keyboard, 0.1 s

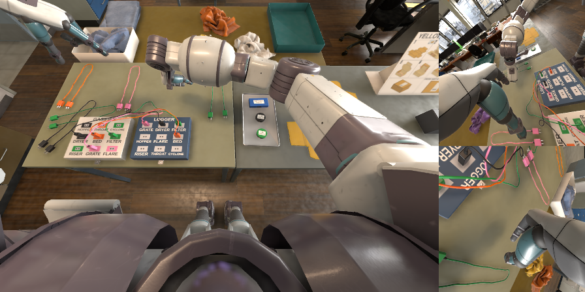R -172 576 569, 57 72 39, -82 50 28, 20, tips 21 30 153, 22 86 155, 8 55 93. L -468 350 469, 0 100 0, -97 0 -26, 85, tips 22 14 152, 22 -129 153, 8 -54 93. Base. Head 0 69. Camera 697, 0 93 36, 100 0 0

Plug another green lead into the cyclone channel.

R> d31 r3 w3 k4 e1 l1 x1 L> x1
